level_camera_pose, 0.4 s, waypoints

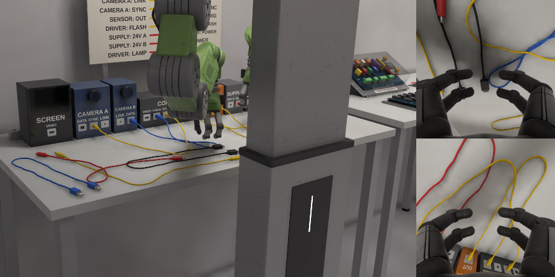R 173 476 1874, -1 100 0, -48 0 -88, 40, tips 18 -28 131, 18 28 130, -18 28 131, -18 -28 131. L 10 509 1617, 0 100 0, -32 0 95, 40, tips 18 28 130, 18 -28 130, -18 -28 131, -18 28 130. Base. Camera 551, 1 30 95, 100 -2 0
R543619718499600500452500412040t500500500i500500500m500500500r500500500 L502627654500600500468500595040t500500500i500500500m500500500r500500500 B500500500

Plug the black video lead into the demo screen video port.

R543619718499600500452500412041 L500630652500600501462500593013t500486500i500514500m500510500r500491500
